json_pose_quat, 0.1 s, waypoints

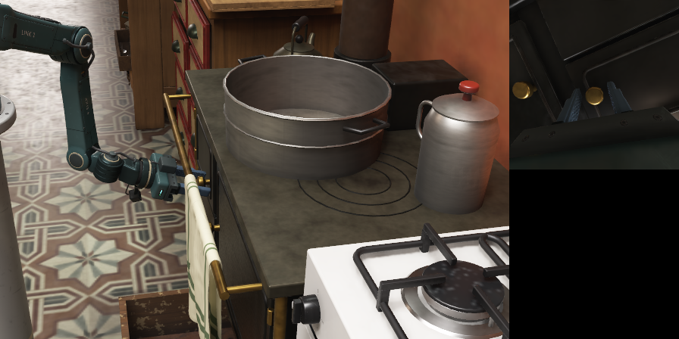R 508 -105 575, 72 -62 -32, 69 70 18, 48. Camera -604 -918 1387, 75 45 -49, 53 -85 3
{"arm": {"position": [0.508, -0.105, 0.575], "rotation": [0.564, 0.354, 0.731, -0.151], "gripper": 0.048}}

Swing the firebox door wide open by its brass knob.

{"arm": {"position": [0.508, -0.104, 0.575], "rotation": [0.565, 0.354, 0.730, -0.152], "gripper": 0.045}}
